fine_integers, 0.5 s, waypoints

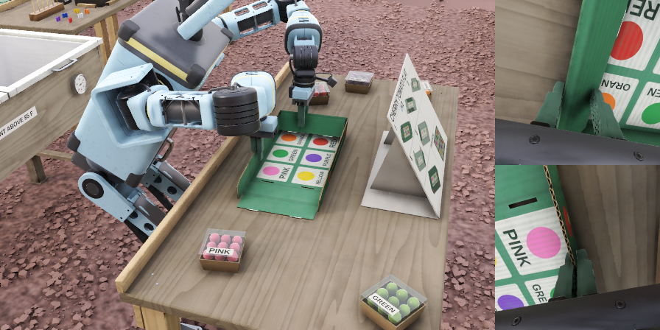R 348 -99 836, 3 -1 -100, -99 11 -3, 2. L 447 123 844, -1 -5 -100, -10 -99 5, 34. Base. Camera 644 -1392 1636, -21 82 -53, 97 22 -4
34827,-9876,83635,-20902,23233,-373,238,44738,12315,84443,30865,-1554,-116,3434,0,0,0

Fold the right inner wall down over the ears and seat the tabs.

34853,-9923,83619,-20839,23319,-307,0,44845,13398,83796,34058,-1699,139,3134,0,-9,-4
